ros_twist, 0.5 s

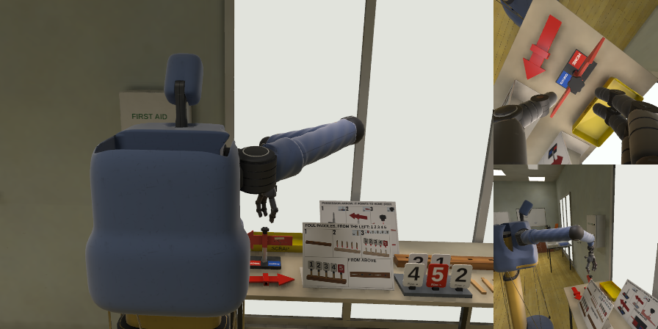R 735 -284 267, 0 0 -100, 86 51 0, 62, tips 0 -43 177, 15 41 178, -15 41 178. Base. Camera -1218 -273 1040, 97 5 -25, 5 -100 1

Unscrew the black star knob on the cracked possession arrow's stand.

twist: {linear: {x: -0.008, y: 0.007, z: -0.021}, angular: {x: 0.00, y: 0.00, z: 0.00}}
gripper: {position: 0.053}
thumb: {thumb_x: 0.000, thumb_y: 0.019, thumb_z: -0.004}
index: {index_x: 0.000, index_y: -0.013, index_z: -0.002}
middle: {middle_x: 0.000, middle_y: -0.013, middle_z: -0.002}
cmd_vel: {linear: {x: 0.000, y: 0.000}, angular: {z: 0.000}}
